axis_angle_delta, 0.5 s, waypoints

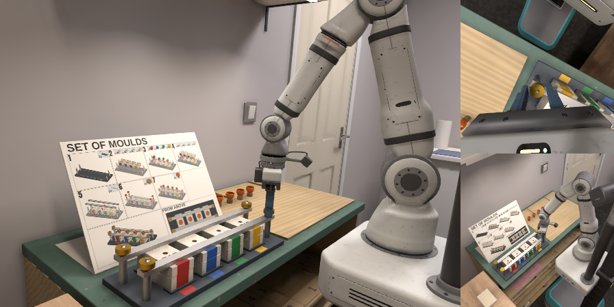R 362 102 972, 0 0 -100, -55 83 0, 37. Base. Camera -123 848 1286, 64 -75 -18, -75 -66 6

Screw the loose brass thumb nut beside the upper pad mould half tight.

position: -0.2 0.0 0.0; rotation: 0.00 0.00 1.00 26.2; gripper: 3.7
base: 0.0 0.0 0.0
